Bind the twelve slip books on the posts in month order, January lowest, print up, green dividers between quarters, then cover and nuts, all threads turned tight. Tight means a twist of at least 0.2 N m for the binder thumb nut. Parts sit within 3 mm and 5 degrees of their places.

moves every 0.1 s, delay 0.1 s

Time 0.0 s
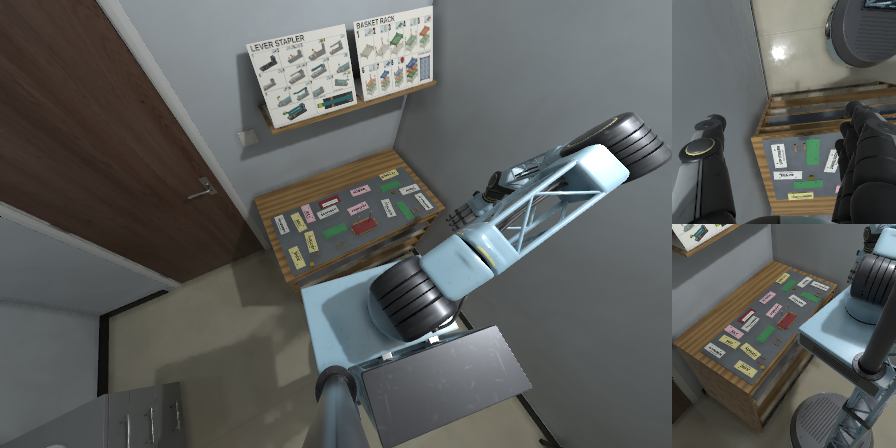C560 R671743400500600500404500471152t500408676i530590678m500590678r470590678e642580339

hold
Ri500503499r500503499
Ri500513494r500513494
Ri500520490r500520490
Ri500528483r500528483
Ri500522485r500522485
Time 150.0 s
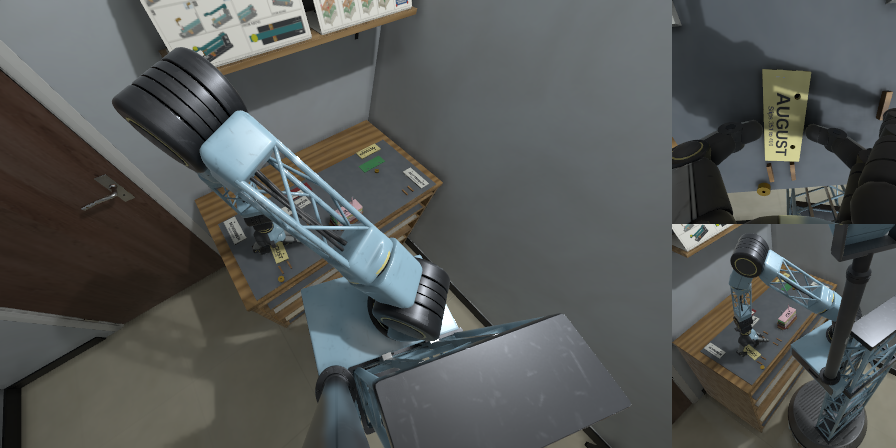C560 R437726351500600500589500545054t500461662i530624657m500538664r470622659e453547320

R500504500t500504496
Rm500495498
Rm500501500
Rt500498504i500499501m500497499r500499501
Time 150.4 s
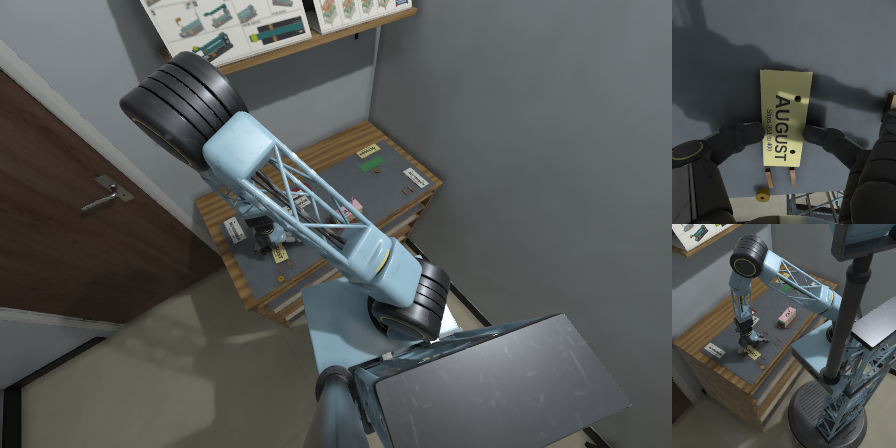C560 R437727351500600500589500545045t500464658i530624657m500533660r470624657e453548321

Rt500501503i500494505m500494498r500494505
Ri500493506r500493506
R501496500t500502499i500492506m500494498r500492506
R501489500i500492506r500492506
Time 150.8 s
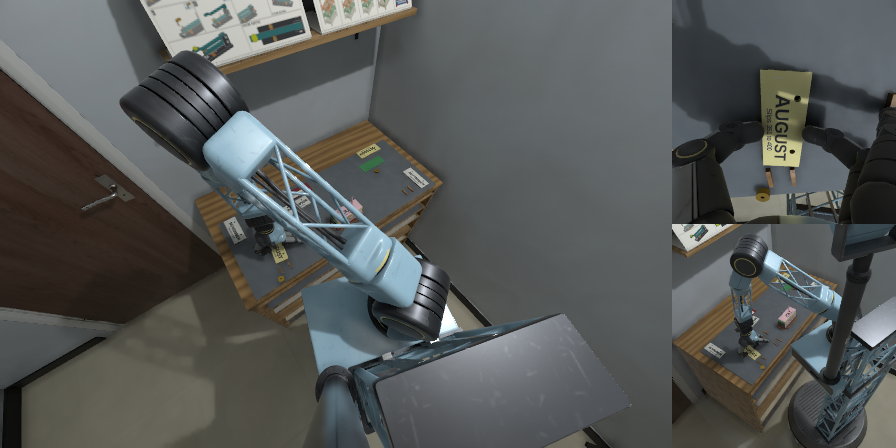C560 R437727351500600500589500545046t500463661i530619662m500532660r470619662e453547321

R503473501500498500500t500504498i500492506m500494498r500492506
R507458503500495500500i500492505m500494498r500492505
R519448510500488500500i500492505r500492505
R533446517500480499500i500492505r500492505
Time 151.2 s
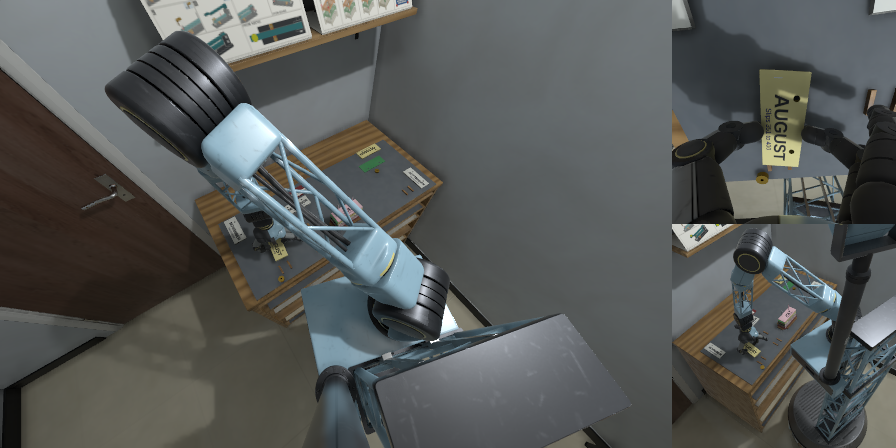C560 R438716352499600500588501548046t500462660i530611668m500532660r470611668e458539315

R545447525500472499500i500492505r500492505
R553452528500467499500i500492504r500492505
R553467527500467499500r500493504
R548481525499470499500i500496502
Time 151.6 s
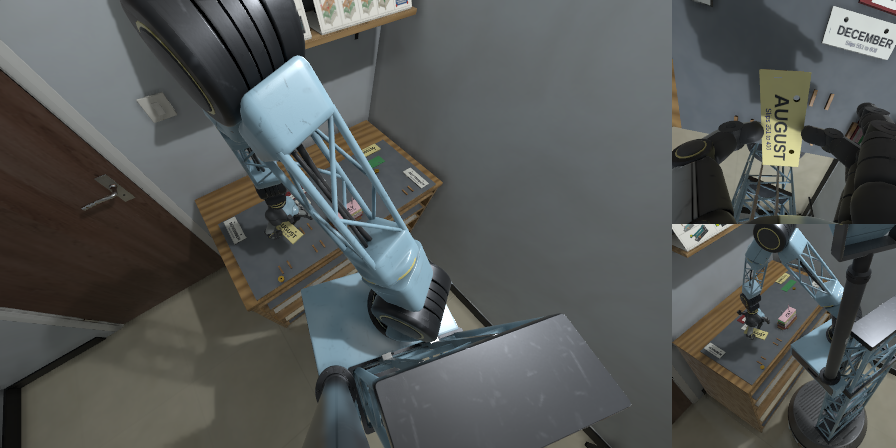C560 R458692362499600501559500581046t500462660i530599674m500532660r470600674e485519316

R543491523499472499500t500505498i500496502
R542497522500474499500
R541500521500475499500
R539501521500476499500
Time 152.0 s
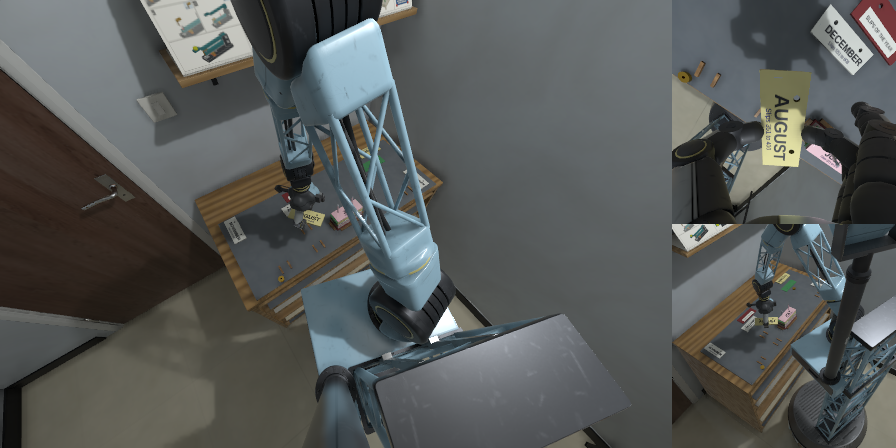C560 R475689371500600500525500597046t500463660i530596676m500532660r470597676e496517323

R539502520500476500500
R539502520500476500500
R539501520500476500500
R539502520500476500500
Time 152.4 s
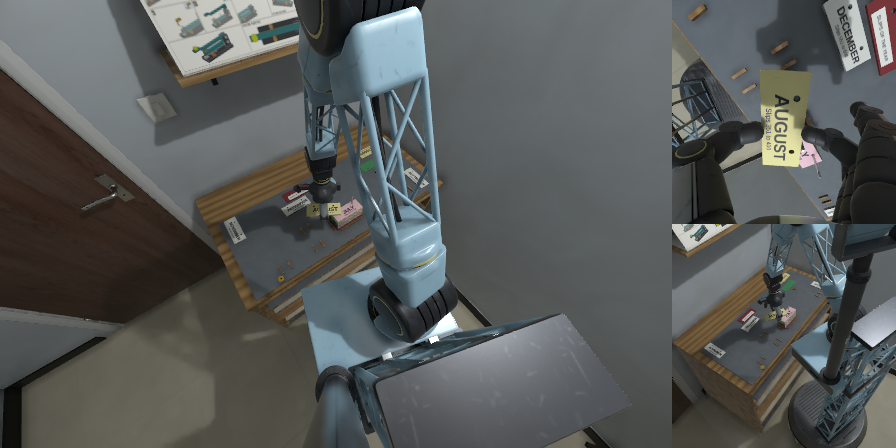C560 R492690380500600500489500599046t500463660i530595676m500532660r470597676e509516333

R540502521500476500500
R537502520500477500500
R533502517500479499500
R523501511500485499500
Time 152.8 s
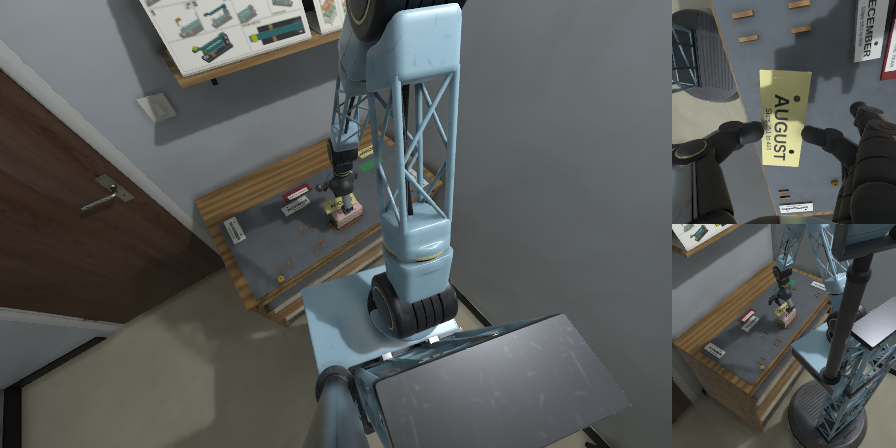C560 R510691389500600500451500587046t500463660i530595676m500532660r470597676e525518342

R512501506500493500500
hold
hold
R500499500
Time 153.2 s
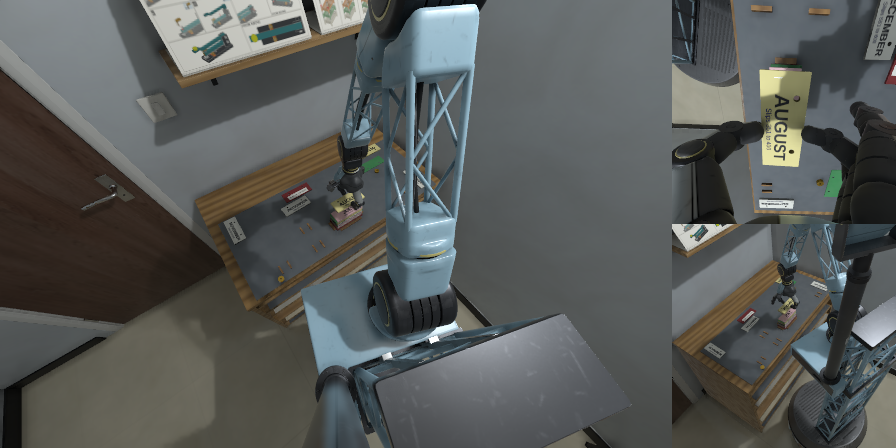C560 R515691392500600500442500582046t500463660i530595676m500532660r470597676e528518343

hold
R500500500500499500500
R500500500
hold
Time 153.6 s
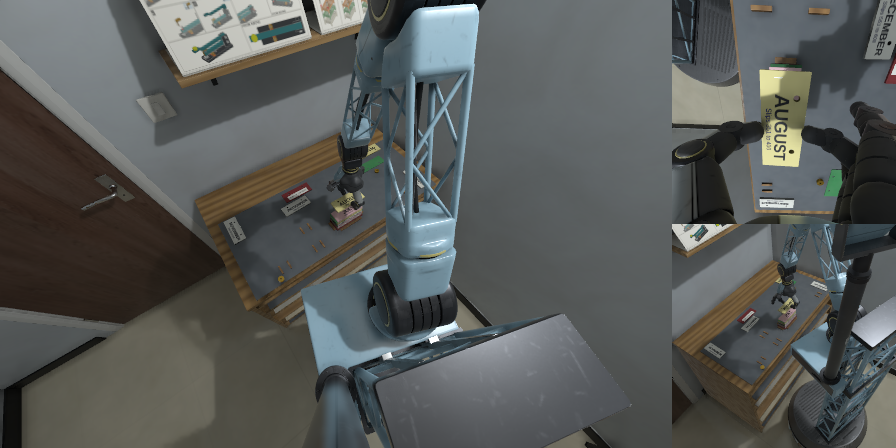C560 R515691392500600500442500581046t500463660i530595676m500532660r470597676e528518343

hold
R500501500
R499503501
R499505501
R500506501
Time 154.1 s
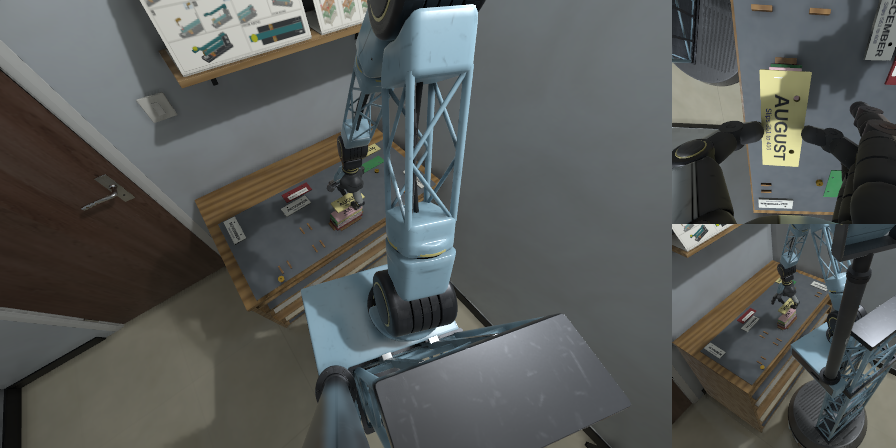C560 R514691392500600500442500581046t500463660i530595676m500532660r470597676e528518344

R500506500
R500507500t500505497m500494499r500499500
R500510499
R500514500
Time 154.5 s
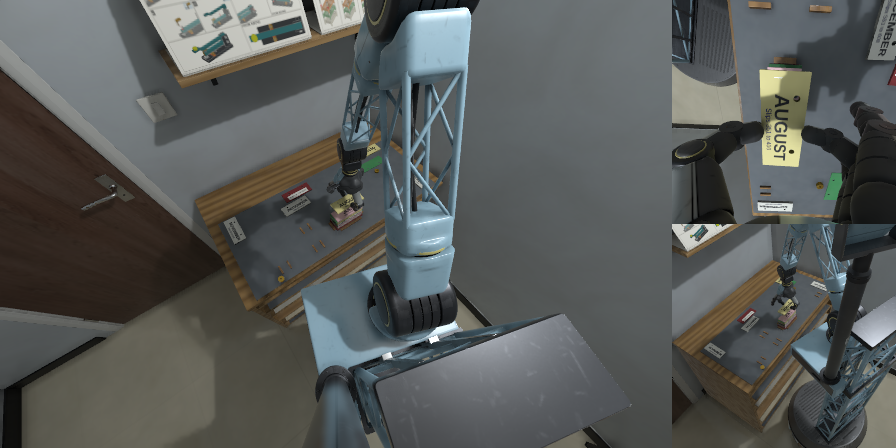C560 R514694392500600500442500581046t500463660i530595676m500532660r470596676e527520346

R500524500t500504498r500499500
R500532500
R500528500
R500517500t500503499m500495498
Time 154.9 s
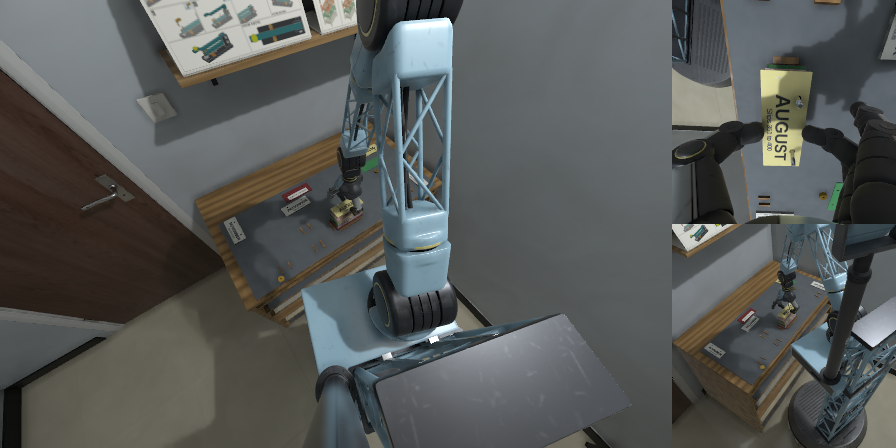C560 R514704392500600500442500581046t500463659i530595676m500533661r470595676e525527354

R500507499t500501500m500498500
R500501500t500500501m500501500
Rt500499500
R500498499t500499501m500502500
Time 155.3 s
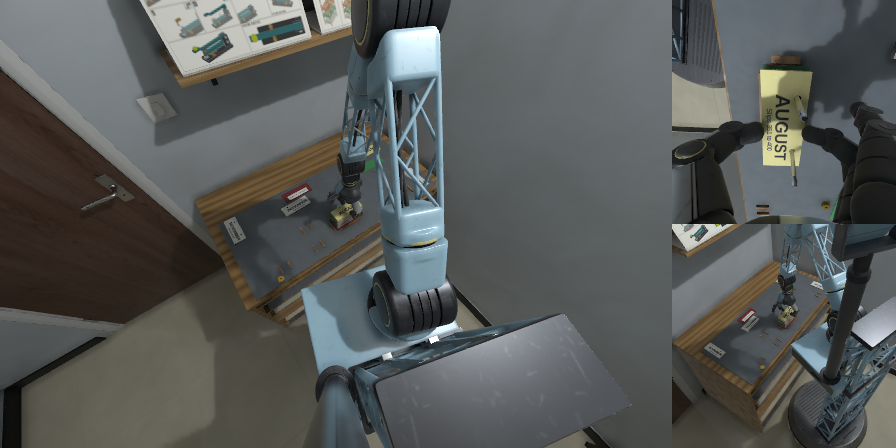C560 R514709392500600500442500581046t500463660i530595676m500533661r470595676e524530358

R500499499t500497504i500508496m500505502r500509496
Ri500517491m500505504r500519489
Rt500499502i500517490m500503503r500520488
Ri500516489r500518488
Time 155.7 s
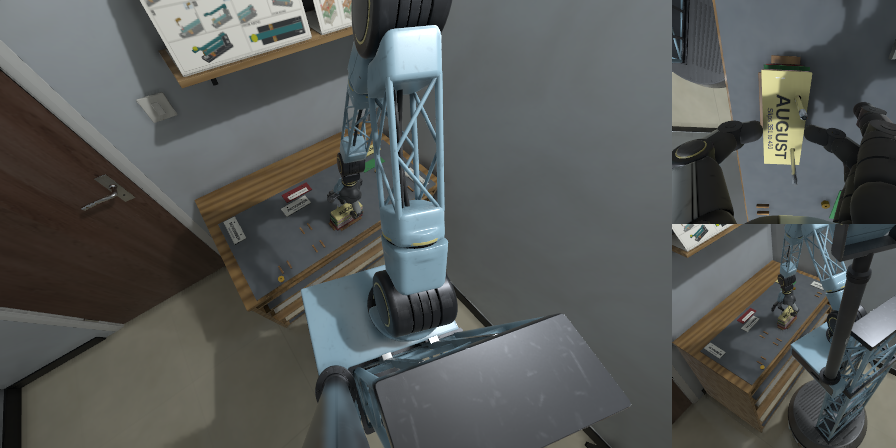C560 R514708392500600500442500581053t500461663i530602673m500537663r470603672e524529357

R500499500t500500499i500513490r500512491
R500494500500499500500t500500499i500511491r500508493
R502487502i500508494r500505496
R510473507500496500500e511482481
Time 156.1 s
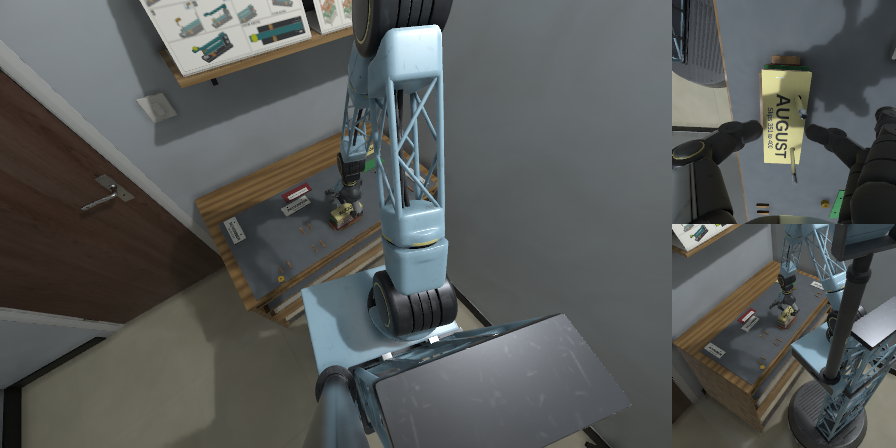C560 R514707392500600500441500581054t500460663i530620661m500538665r470621660e524529357

R519463513500491500500
R530467520500486500500
R540479525500482500500
R545490530499479500500
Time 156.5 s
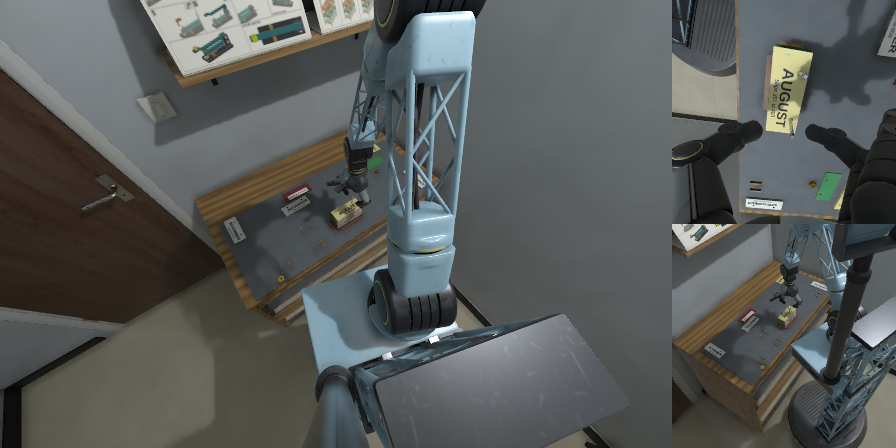C560 R522694398500600501432500573054t500461662i530625657m500538665r470625657e533521349

R548496532500478500500
R549499533500477500500r500500499
R551501534500476500500
R553502535500475500500r500501499
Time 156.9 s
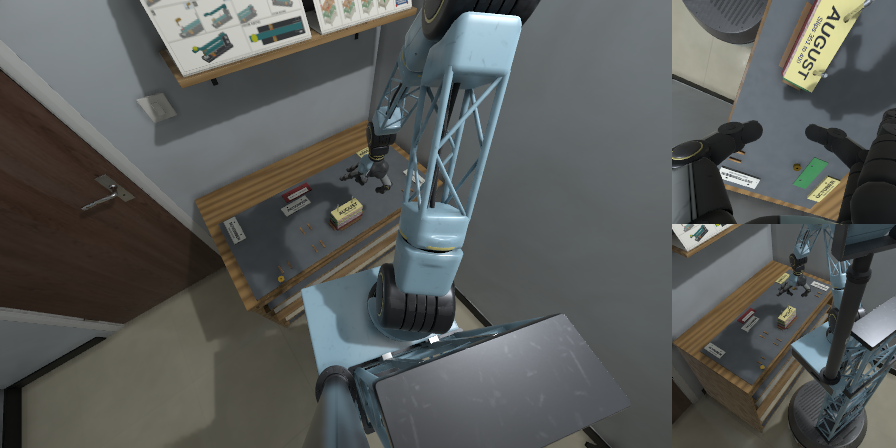C560 R544692412500600500410500543054t500461662i530625657m500538665r470623659e555525353

R555505536501475500500r500503497
R555510537501475500500r500503497
R555516537501474500500r500505496
R555519537501474500500r500503497
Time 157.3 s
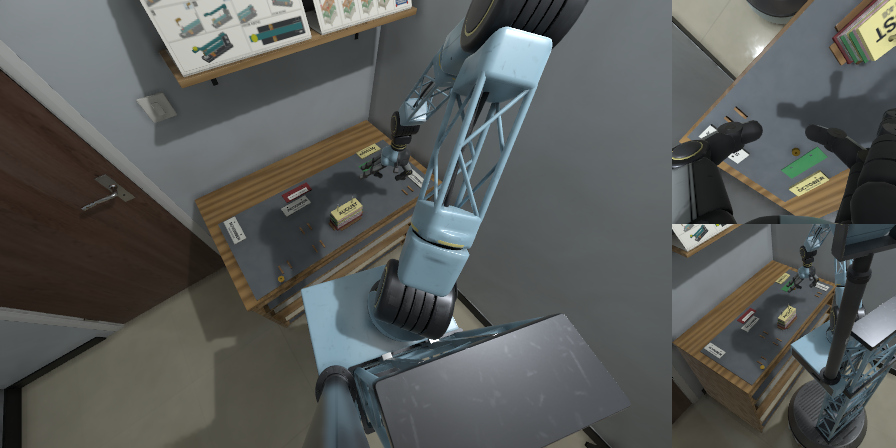C560 R565694426500600500401500511054t500460662i530625657m500538665r470621660e570532358

R555521536501474500500
R555521536501474500500r500504496
R554522536501474499500r500503497
R550520534501476499500
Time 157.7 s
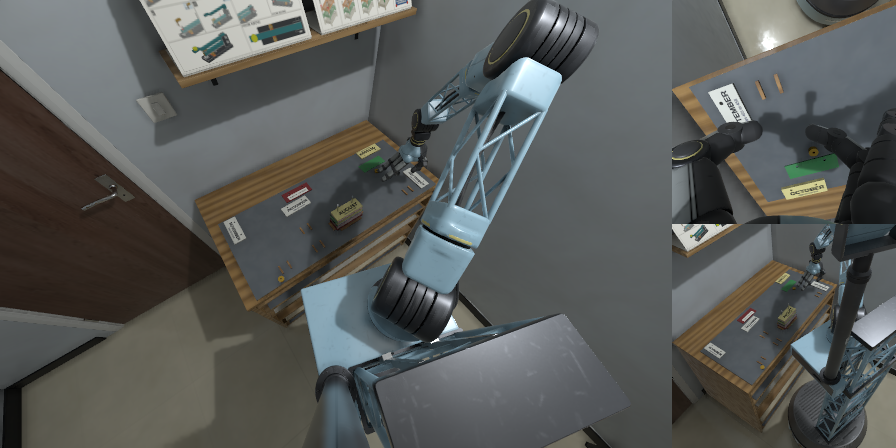C560 R589702442499600499404499472054t500460662i530625657m500538665r470620661e591548364

R540518528501481500500
R529514519501487500500r500503497
R515508510501493499500
R505502505501497499500r500503497
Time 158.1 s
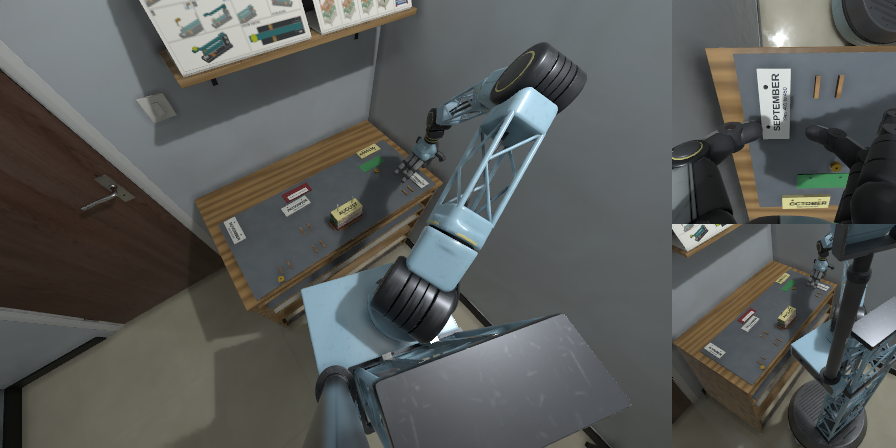C560 R606710454499600499416499445054t500460662i530625657m500538665r470619662e604564368

R500500501r500503497
Rr500503497
Rr500503497
Rr500504496
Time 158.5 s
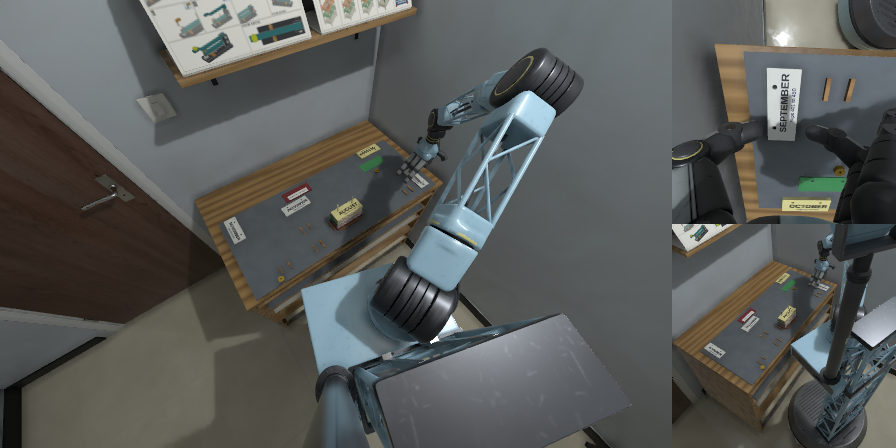C560 R608711455500600500418500443054t500460662i530625657m500538665r470617664e605566369

hold
R500500500r500506495
hold
hold
Rr500505496
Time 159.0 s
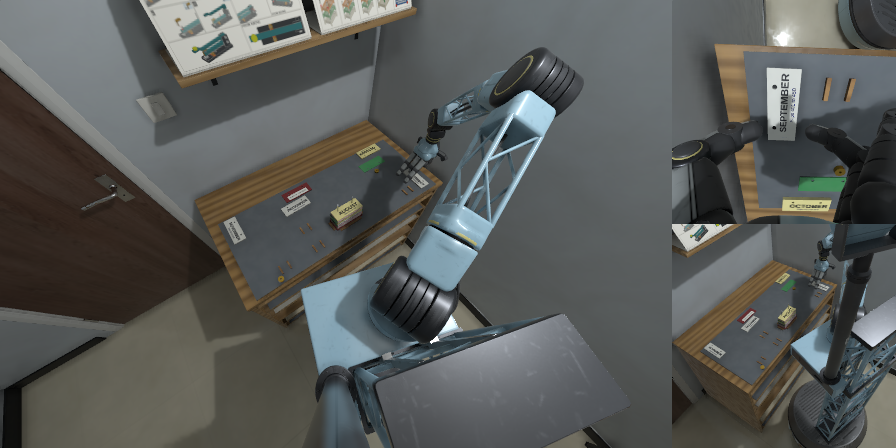C560 R608711455500600500418500443054t500460662i530625657m500538665r470617664e605565369

Rr500505496
R500502500r500505496
R500506500r500504496
R501514500r500503497
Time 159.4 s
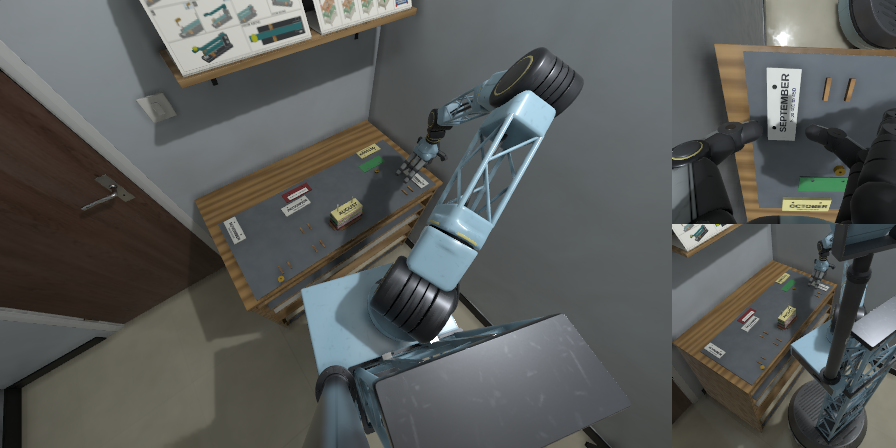C560 R608711455500600500418500443054t500460662i530625657m500538665r470622659e605566369

R502523501
R502528501
R500528501
R499521500
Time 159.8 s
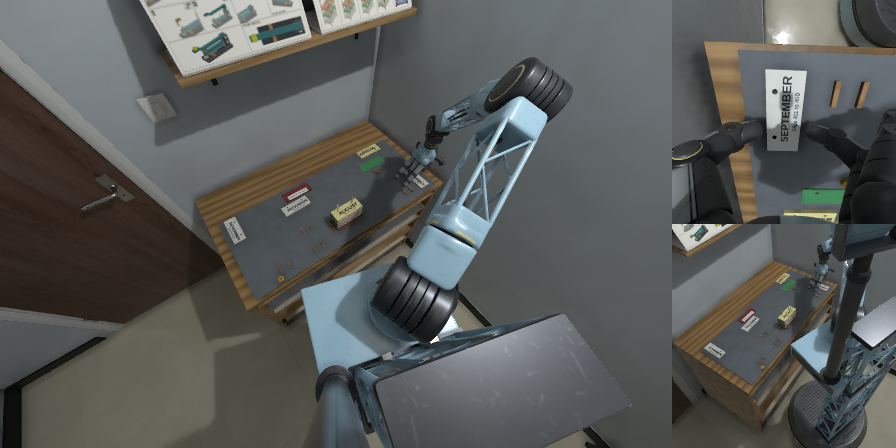C560 R609721456500600500418499443054t500460662i530625657m500538665r470624657e606574372

R500513499t500501498m500499498
R501506500t500504495m500495495
R500504500t500505496
Rm500495497
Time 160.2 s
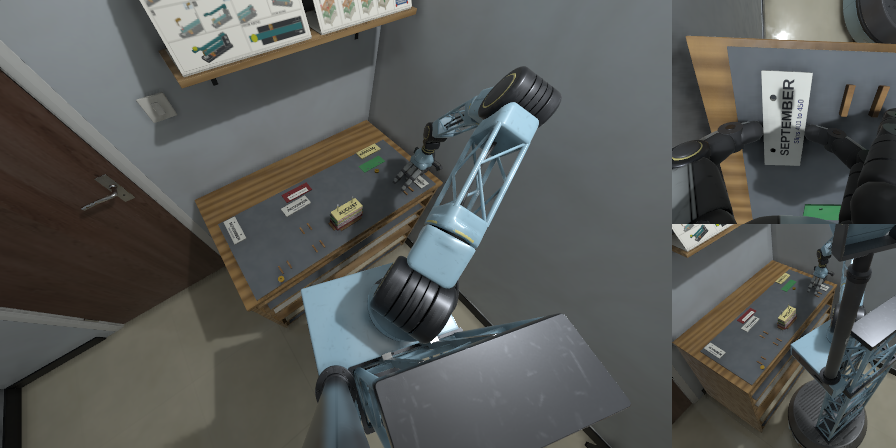C560 R609726456500600500418500443050t500462660i530625657m500536663r470624657e606576374

Rm500501500
Rt500498503m500497499r500499501
Rt500500503i500496503m500494498r500493506
Ri500493506
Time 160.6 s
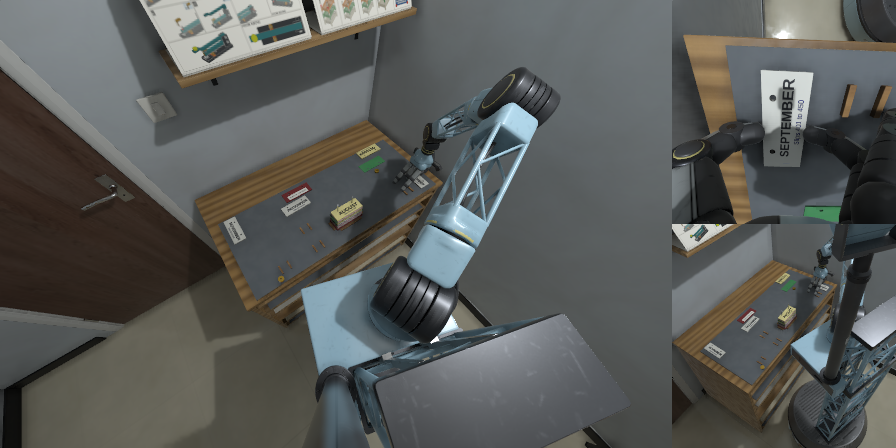C560 R609727456500600500418500443046t500464658i530625657m500534660r470624657e606577374

R500497500t500502500i500493506r500492506
R500492500i500492506r500492506
R499478499500501500500t500504498i500492506m500495499r500492506
R497461498500504500500i500492506m500494499r500492505
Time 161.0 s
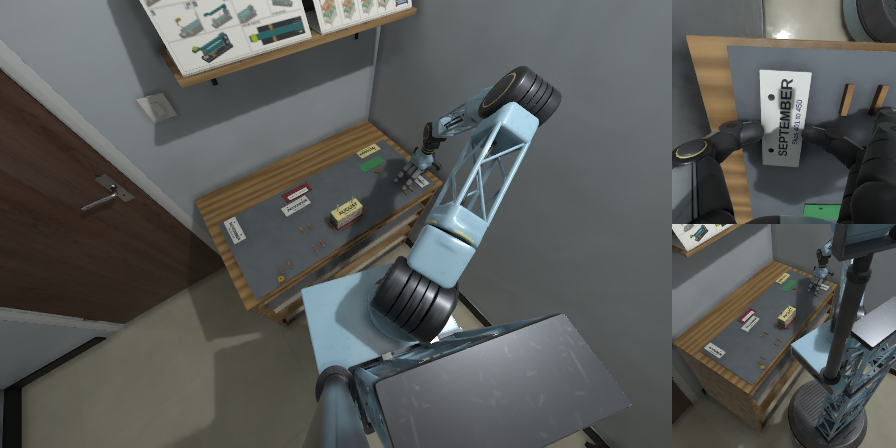C560 R609725456500600500418500443046t500463661i530617663m500532660r470615664e605575373

R492450493500513500500i500492505r500492505
R485447488500523500500i500492505r500492505
R477447482500534500500i500494504r500492505
R472449478499542500500i500493504r500492504
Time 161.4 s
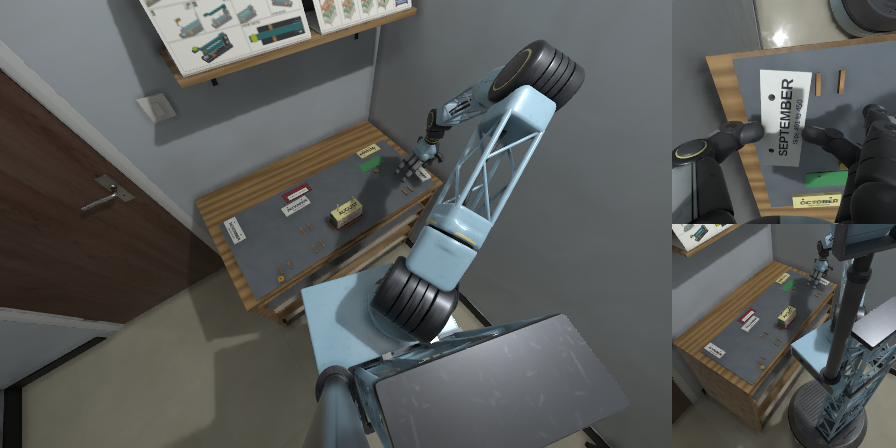C560 R604704452500600501406500465046t500463660i530606671m500532661r470605672e597554365

R469461476499545501500
R469475476499546501500i500497501r500496502
R470488477499546500500t500504498i500497501r500496502
R470495477499545500500
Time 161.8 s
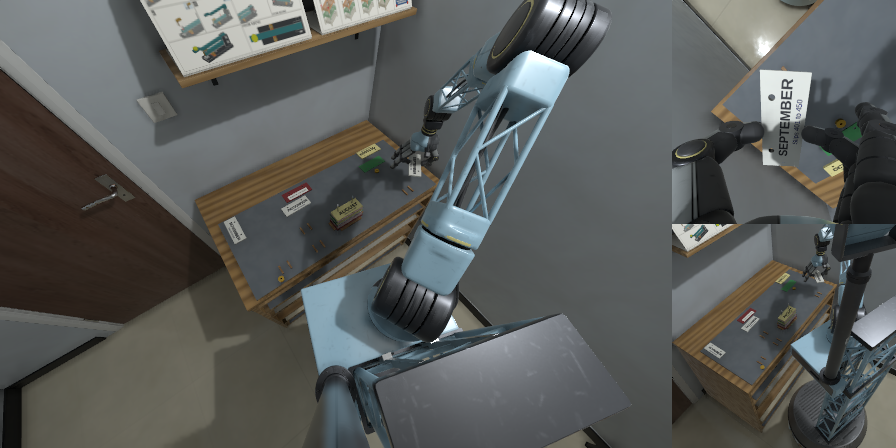C560 R593690443500600501403500523046t500463660i530600674m500532661r470598675e585540360

R469499476499545500500i500496502
R469499475499546501500i500496502
R468499475499547501500
R469499475499547500500
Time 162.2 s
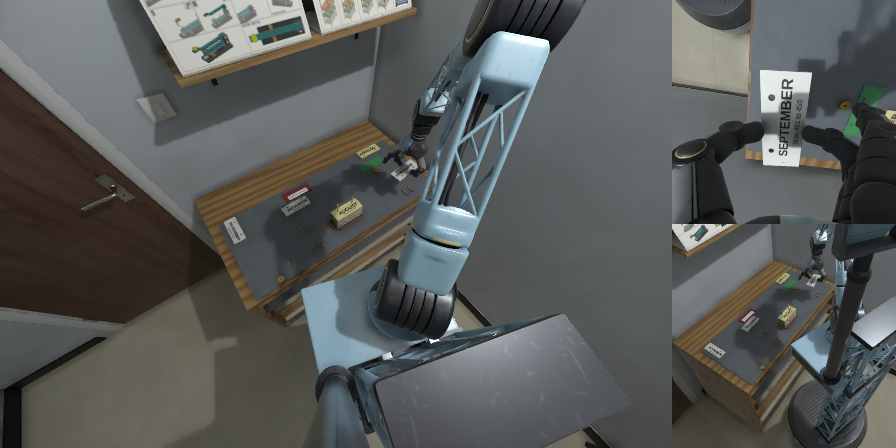C560 R580689433500600501439499580046t500463660i530597676m500532661r470595676e568532358

R469500475499547500500
R469501475499547500500
R469500476499547500500
R468500475499547500500
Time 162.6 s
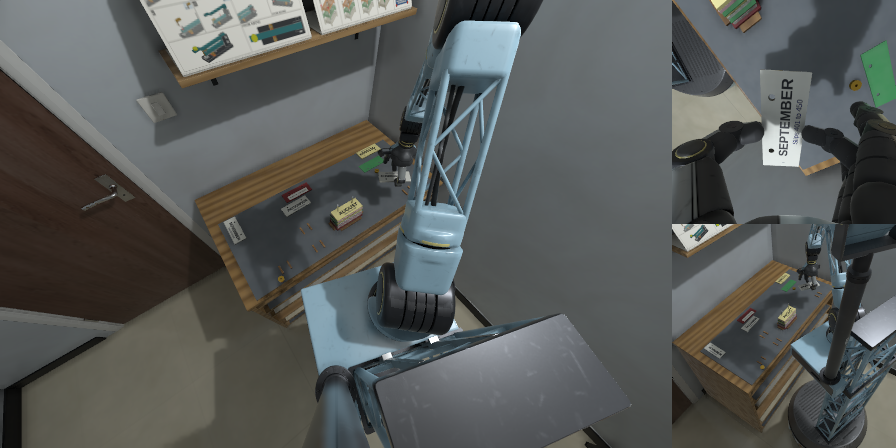C560 R565689421500600500515500599046t500463660i530595676m500532661r470595676e547525355

R468501475500547500500
R469501475500547500500
R469501476499547500500
R468501476499547500500
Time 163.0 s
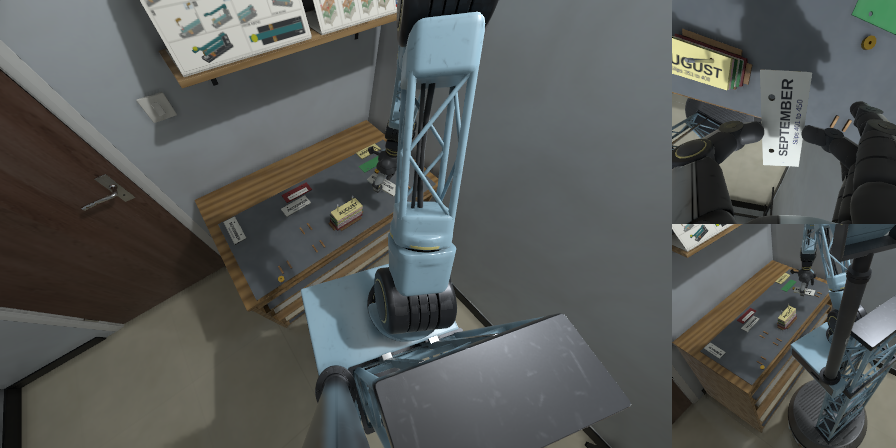C560 R553689411500600500569500572046t500463660i530595676m500532661r470595676e535523351

R468501475500547500500
R469501475500547500500
R470501475500547500500
R470501476499546500500
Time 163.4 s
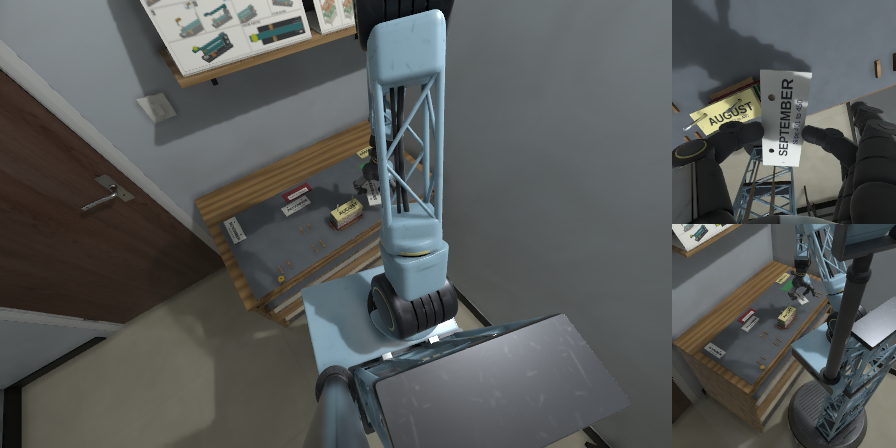C560 R538690399500600500600500501046t500463660i530595676m500532661r470595676e515521344

R470501476499545500500
R470501477500545500500
R473501479500540500500
R478501483500532500500
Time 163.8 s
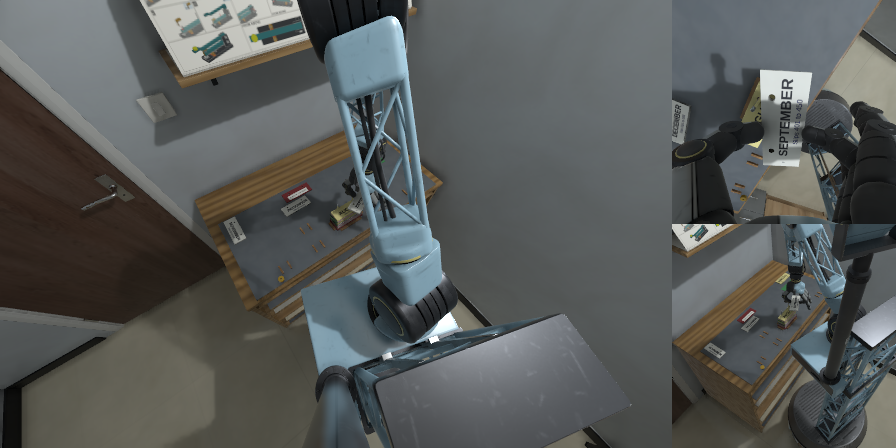C560 R527690390500600500583500444046t500463660i530595676m500532661r470595676e504521338

R486501489499521500500
R493501494499511500500
R498500498500504500500
hold
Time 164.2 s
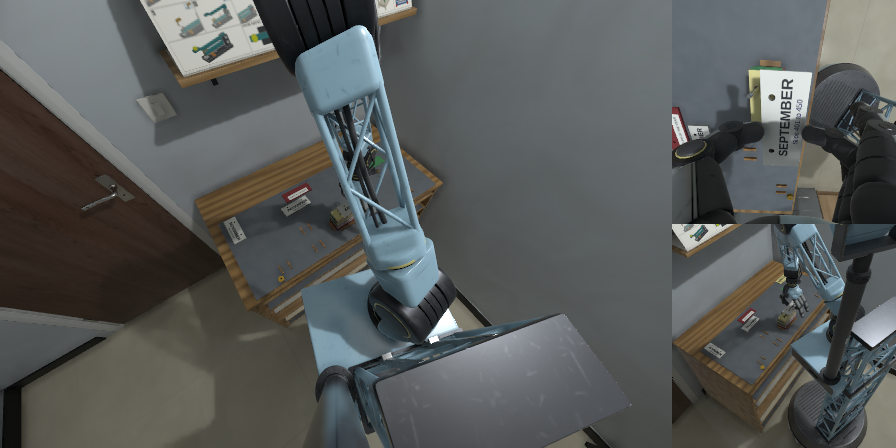C560 R520691385500600500559500419046t500463660i530595676m500532661r470595676e496521333

hold
hold
hold
hold
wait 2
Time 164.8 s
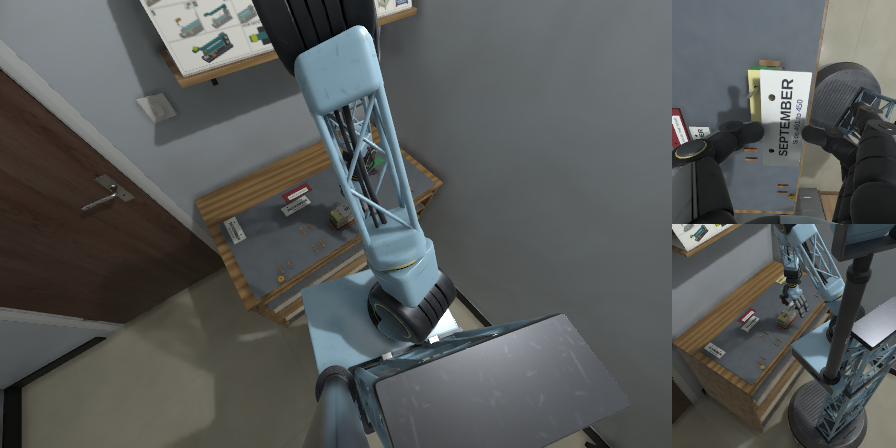C560 R520691385500600500559500419046t500463660i530595676m500532661r470595676e496521333

R497500502
R494500506
R490501510
R487501513
R488501511
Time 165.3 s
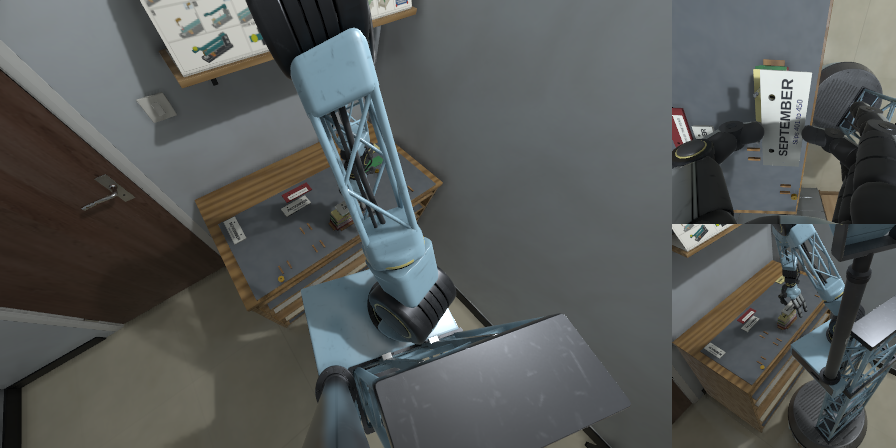C560 R518691387500600500559500419046t500463660i530595676m500532661r470595676e494522333

R493501507
R497501504
R499502502
R500503500
